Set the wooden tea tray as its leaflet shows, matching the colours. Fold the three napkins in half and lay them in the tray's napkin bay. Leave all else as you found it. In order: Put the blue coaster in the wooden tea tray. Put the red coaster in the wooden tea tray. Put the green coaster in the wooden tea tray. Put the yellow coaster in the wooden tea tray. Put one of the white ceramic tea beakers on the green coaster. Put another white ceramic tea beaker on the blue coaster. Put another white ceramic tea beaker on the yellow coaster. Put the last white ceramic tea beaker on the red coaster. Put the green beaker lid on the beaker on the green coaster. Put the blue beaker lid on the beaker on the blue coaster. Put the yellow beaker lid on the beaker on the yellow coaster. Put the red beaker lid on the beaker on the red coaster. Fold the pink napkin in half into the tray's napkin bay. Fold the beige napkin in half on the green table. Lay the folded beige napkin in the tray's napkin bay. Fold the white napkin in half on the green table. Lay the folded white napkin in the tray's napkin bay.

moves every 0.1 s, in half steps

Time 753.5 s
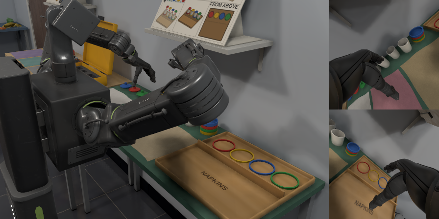C525 R533602482500600500581500558081t513489603i520589604m505590605r492534556l482532551e516559392 L477612564500600500419500442081t513510603i518411604m503410605r489410602l476412586e389561583

R499526522l500500499e520506524 L482502516
R499538532e526504535 L476502524
R500552544 L470504533
R502564555 L463506540
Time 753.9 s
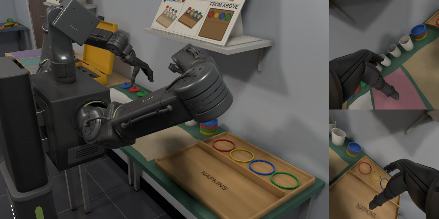C525 R533606486500600500581500558081t513489603i520589604m505590605r492534555l482532550e519559397 L475613567500600500419500441081t513510603i518411604m503410605r489410602l476412586e385564584

R502576564 L457506549
R503582569 L450508554
R505580574503498499500e541518590 L445508561
R505574579e539522596 L442508562
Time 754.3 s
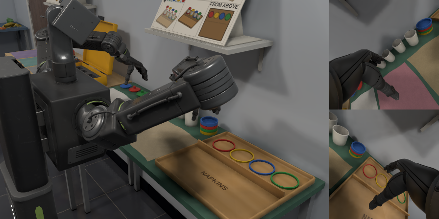C525 R534618496500600499581501558081t513489603i520589604m505590605r492534555l482532550e525559410 L468614575500600500419500442081t513510603i518411604m503410605r489410602l476412586e375574585

R508564586 L441510564
R511552594 L441510564e446588494
R513540600 L441510566
R517532606 L441510566
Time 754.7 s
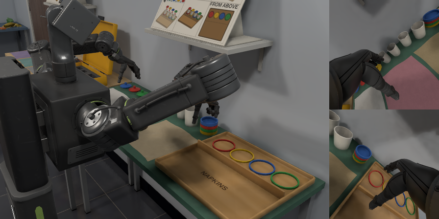C525 R536628510500600499581501559081t513489603i520589604m505590605r492534555l482532550e529561426 L459616586501600500419500442081t513510603i518411604m503410605r489410602l476412586e365588584

R517528606 L441508564
R519526607 L442508562
R518524604e493522606 L446508557
R517522601 L453506552
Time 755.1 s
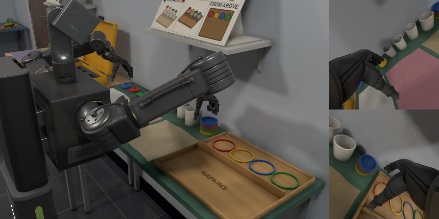C525 R539634529499600499581501559081t513489603i520589604m505590605r492534555l482532550e529565444 L449617598500600500419500442081t513510603i518411604m503410605r489410602l476412586e358598581

R515520590 L459506543
R515516576 L467504536e483516488
R512512558 L474502526e487508490
R508508541 L480500520e488500493
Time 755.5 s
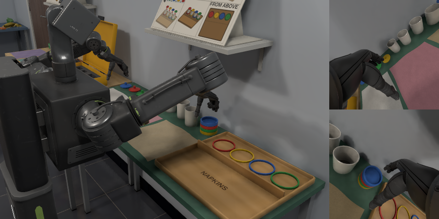C525 R541637542500600499581501559081t513489603i520589604m505590605r492534555l482532550e528569456 L444618604500600499419500442081t513510603i518411604m503410605r489410602l476412586e355602578

R505504524 L487500510
R503500512
hold
hold
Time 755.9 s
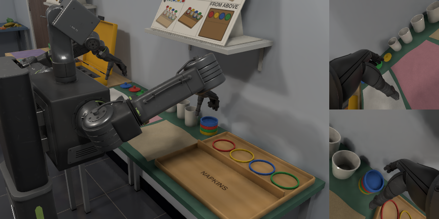C525 R542637546500600500581500559081t513489603i520589604m505590605r492534555l482532550e527570459 L442619606500600500419500442081t513510603i518411604m503410605r489410602l476412586e354602578

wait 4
R500498496 L500496496
R501496494
hold
R500498496
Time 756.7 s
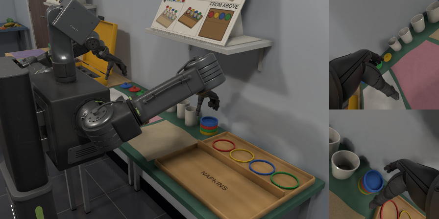C525 R542637546500600500581500559081t513489603i520589604m505590605r492534555l482532550e527570459 L442619606500600500419500442081t513510603i518411604m503410605r489410602l476412586e354602578

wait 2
R504504502
R508510508
R513518515
R516526518
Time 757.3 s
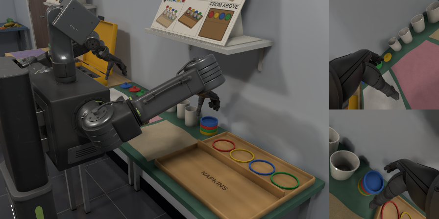C525 R543639547500600500581500559081t513489603i520589604m505590605r492534555l482532550e527571460 L442618606500600500419500442081t513510603i518411604m503410605r489410602l476412586e354602578

R516528518500502500500
R513528515
R508526508
R505524504
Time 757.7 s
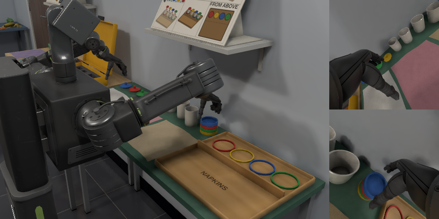C525 R545643550500600500581500558081t513489603i520589604m505590605r492534555l482532550e527575464 L442619606500600500419500442081t513510603i518411604m503410605r489410602l476412586e354602578

R503524499e506526507
R501524498e507530503
R501524498500500500500
R501522498
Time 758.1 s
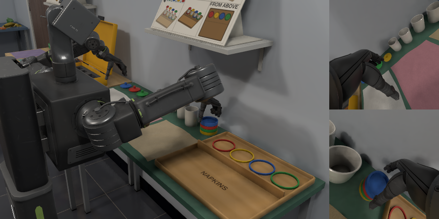C525 R546647550500600500581500558081t513489603i520589604m505590605r492534555l482532550e528579464 L442619606500600500419500442081t513510603i518411604m503410605r489410602l476412586e354602578

hold
R499508497
hold
hold
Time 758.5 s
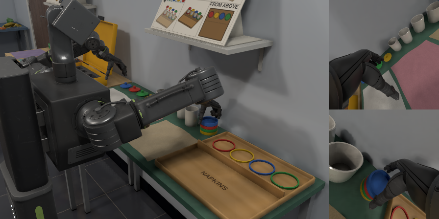C525 R546649551500600500581500558081t513489603i520589604m505590605r492534555l482532550e528580464 L442619606500600500419500442081t513510603i518411604m503410605r489410602l476412586e354602578

hold
Rt500503501i500495501m500497500
Rt500505501i500492501m500495500
Rm500495500
Rt500505501i500495500m500495500
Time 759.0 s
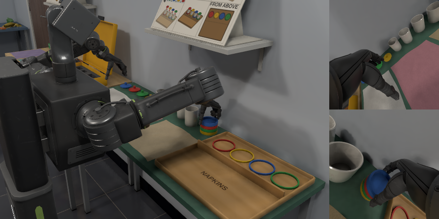C525 R546649551500600500581500558077t513494604i520582605m505585605r492534555l482532550e528580464 L442619606500600500419500442081t513510603i518411604m503410605r489410602l476412586e354602578

Rt500506500i500495500m500495500
Ri500495500m500495500
Rt500499500i501500500m500495500
Rm500495500
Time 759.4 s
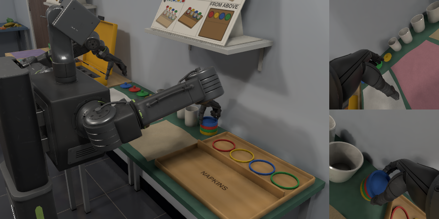C525 R546649551500600500581500558071t513497604i520579605m505581605r492534555l482532550e528580464 L442619606500600500419500442081t513510603i518411604m503410605r489410602l476412586e354602578

Rt500502500i500499500m501500500
Rt500510501i499496500m500499500
Rt500515501i499494500m500498500r500500498l500500498
Rt500515501i499493501m500494500l501500498
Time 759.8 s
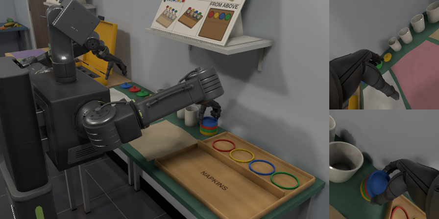C525 R546649551500600500581500558069t513498604i520579605m505580605r492534555l482532550e528580464 L442619606500600500419500442081t513510603i518411604m503410605r489410602l476412586e354602578

Ri500492501m500493500r500500497
Rl501501498
Rr500500498
Rr500500498l500500498
hold
Rr500500498l500500498
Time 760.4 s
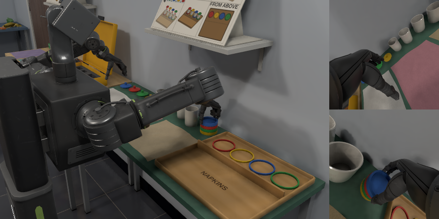C525 R546649551500600500581500558068t513498604i520579605m505580605r492534551l483533546e528580464 L442619606500600500419500442081t513510603i518411604m503410605r489410602l476412586e354602578

hold
R499496497t501513501r500500498l500501498
R499490497
R499480497
R500472496r500501499l500501499
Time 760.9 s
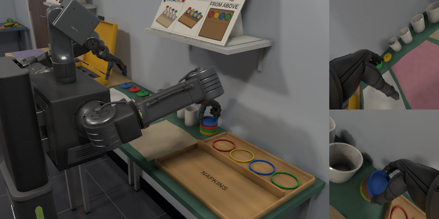C525 R546648551500600500581500558068t513498604i520579605m505580605r492534549l482534544e528580464 L442619606500600500419500442081t513510603i518411604m503410605r489410602l476412586e354602578

R501468494
R502470490500498500500
R506474485
R515482471r499501499
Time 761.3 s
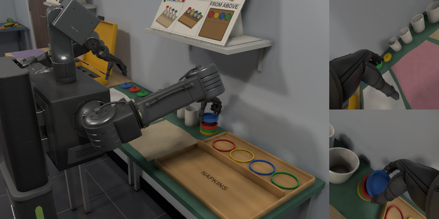C525 R546644550500600500581500559068t513498604i520579605m505580605r492534548l482535543e528578462 L442619606500600500419500442081t513510603i518411604m503410605r489410602l476412586e354602578

R522488455
R533496436e520490445
R539498421e522490431
R545500413e522492420
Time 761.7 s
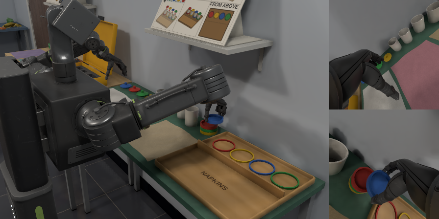C525 R551643541500600500581500559068t513498604i520579605m505580605r491535547l482535543e531576454 L442618606500600500419500442081t513510603i518411604m503410605r489410602l476412586e354602578

R546500409e521498417
R547502407e517500416
R547502407e515502417
R548502405e511504415
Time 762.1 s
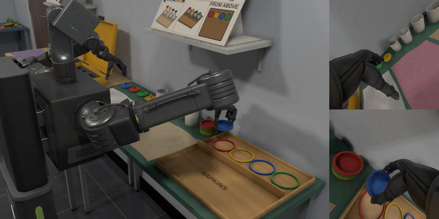C525 R557643529500600500581500559068t513498604i520578605m505580605r491535547l482535543e534576440 L442619606500600500419500442081t513510603i518411604m503410605r489410602l476412586e354602578

R548502405e508506418
R548502405e504508417
R550502406e500510419
R547502407e499516419
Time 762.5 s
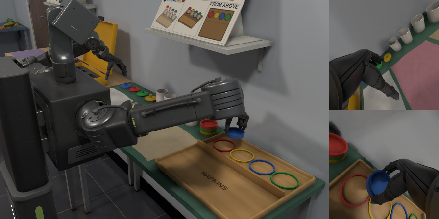C525 R566644512500600500581500559068t513498604i520578605m505580605r491535547l482535543e535577427 L442618606500600500419500442081t513510603i518411604m503410605r489410602l476412586e354602578

R547502407e498530416
R547504407
R548504405
R548502405
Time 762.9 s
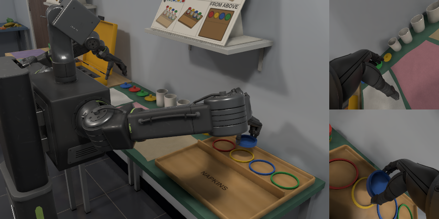C525 R574644498500600500581500559068t513498604i520578605m505580605r491535547l482535543e534581413 L442618606500600500419500442081t513510603i518411604m503410605r489410602l476412586e354602578

R546502409
R542504418
R535508430
R525514448
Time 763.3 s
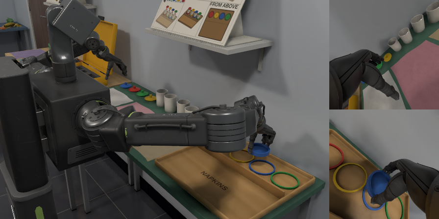C525 R581645486500600500581500559068t513498604i520578605m505580605r491535547l482535543e532584403 L442618606500600500419500442081t513510603i518411604m503410605r489410602l476412586e354602578

R517520466
R509528480
R505534489
R501534494
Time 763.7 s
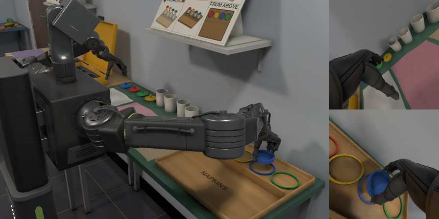C525 R584648480500600500581500559068t513498604i520578605m505580605r491535547l482535543e531587401 L442618606500600500419500442081t513510603i518411604m503410605r489410602l476412586e354602578

R499532497
hold
R498510499
hold
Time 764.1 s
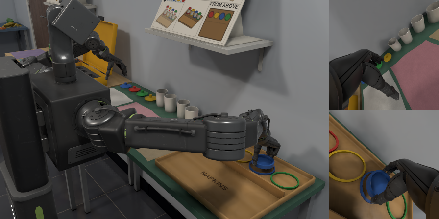C525 R584653480500600500581500559068t513498604i520578605m505580605r491535547l482535543e532588401 L442618606500600500419500442081t513510603i518411604m503410605r489410602l476412586e354602578

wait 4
R498500499
hold
hold
R498498499
hold
hold
R498504499
R500510500
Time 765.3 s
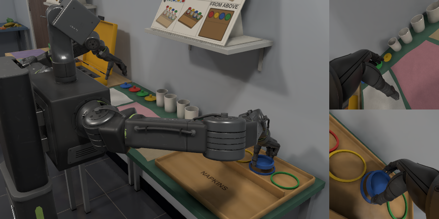C525 R584654480500600500581500559068t513498604i520578605m505580605r491535547l482535543e532588402 L442618606500600500419500442081t513510603i518411604m503410605r489410602l476412586e354602578

R500514500
R500516500
R500516500
R498516499502502501500
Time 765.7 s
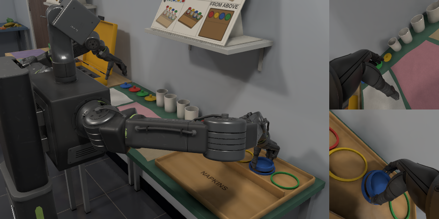C525 R584656480500600500581500559068t513498604i520578605m505580605r491535547l482535543e532589402 L442618606500600500419500442081t513510603i518411604m503410605r489410602l476412586e354602578

hold
R498506499
R498500499501500498500
hold
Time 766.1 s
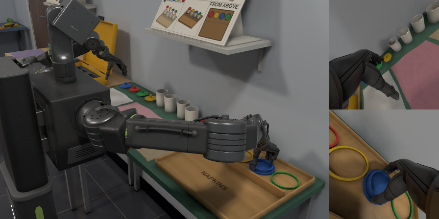C525 R584658480500600500581500558068t513498604i520578605m505580605r491535547l482535543e532590402 L442618606500600500419500442081t513510603i518411604m503410605r489410602l476412586e354602578

hold
hold
Rt500510501i499494501m500495500
Rt500503500i500498500m500498500
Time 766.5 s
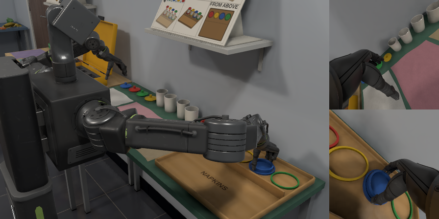C525 R584658480500600500581500558069t513498604i520579605m505580605r491535547l482535543e532590402 L442618606500600500419500442081t513510603i518411604m503410605r489410602l476412586e354602578

Rt500499500i500501500m500501500
Rt500499500
Rt500499500i500502500m500502500
Rt500498500i500503500m500503500
